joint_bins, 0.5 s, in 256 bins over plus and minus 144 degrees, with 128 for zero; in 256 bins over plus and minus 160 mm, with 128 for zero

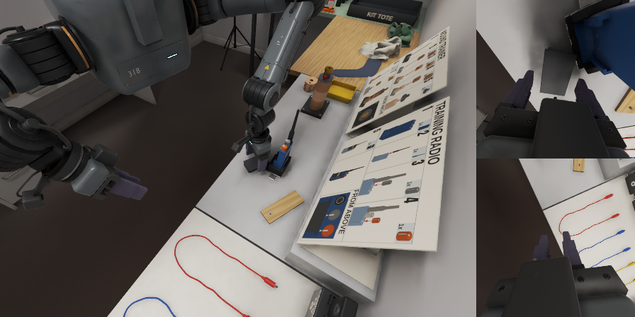R joints 104 76 -82 128 -78 21 59, 403 -263 274, 18 40 -90, 98 -3 18, 26. L joints 107 20 -129 109 -54 4 -113, 426 115 39, 0 0 -100, 95 -31 0, 76. Torso joints 503. Base. Camera 717 -269 673, -43 43 -80, 71 71 0

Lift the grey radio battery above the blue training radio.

128 128 128 128 128 128 128 71 125 128 128 127 128 126 127 98 128 128 128 128
